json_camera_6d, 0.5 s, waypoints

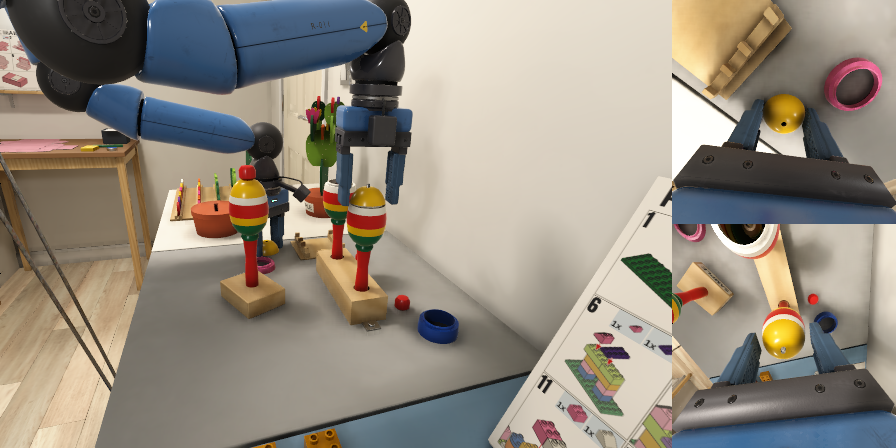R 47 -42 545, -4 94 34, 97 -4 23, 63. L -150 48 811, -4 94 34, -57 26 -78, 51. Base. Camera 339, 4 -94 -34
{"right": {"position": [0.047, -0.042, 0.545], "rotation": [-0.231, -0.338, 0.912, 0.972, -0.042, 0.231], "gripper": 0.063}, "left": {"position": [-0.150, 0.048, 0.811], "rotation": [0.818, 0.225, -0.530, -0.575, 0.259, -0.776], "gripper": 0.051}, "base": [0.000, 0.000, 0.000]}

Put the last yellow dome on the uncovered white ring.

{"right": {"position": [0.047, -0.043, 0.545], "rotation": [-0.233, -0.338, 0.912, 0.972, -0.042, 0.233], "gripper": 0.063}, "left": {"position": [-0.151, 0.045, 0.810], "rotation": [0.818, 0.225, -0.530, -0.575, 0.260, -0.776], "gripper": 0.039}, "base": [0.000, 0.000, 0.000]}
